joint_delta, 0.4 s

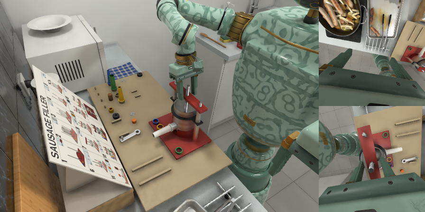R joints 111 45 -96 121 -101 92 -44, 373 -128 261, -1 20 -98, 100 3 0, 47. L joints 136 46 -115 81 162 -127 77, 477 324 412, 0 0 -100, 0 -100 0, 110. Torso joints 418. Base. Camera 741 336 730, -35 -65 -67, -88 48 -1

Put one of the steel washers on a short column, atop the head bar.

R550516520473538559441500 L500499500499500500500500 B500500500
